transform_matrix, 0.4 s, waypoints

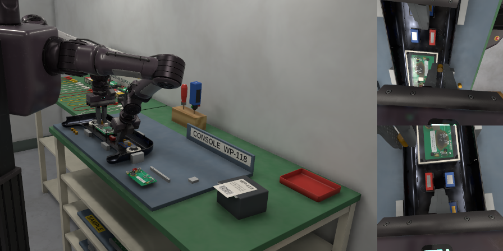R 375 -225 34, 31 41 -86, 81 -59 0, 0. L 389 -134 95, 1 0 -100, -81 59 0, 12. Base. Camera -1026 -919 664, 90 26 -34, 29 -96 4
right matrix: 0.506 0.805 0.308 0.375 0.690 -0.593 0.415 -0.225 0.517 0.003 -0.856 0.034; gripper: 0.000
left matrix: -0.592 -0.806 0.007 0.389 -0.806 0.592 0.003 -0.134 -0.006 -0.004 -1.000 0.095; gripper: 0.012
base: 0.000 0.000 0.000

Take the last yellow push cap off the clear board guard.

right matrix: 0.517 0.803 0.296 0.374 0.698 -0.596 0.397 -0.225 0.495 0.001 -0.869 0.024
left matrix: -0.593 -0.805 -0.003 0.374 -0.805 0.593 0.002 -0.049 0.000 0.003 -1.000 0.089; gripper: 0.000
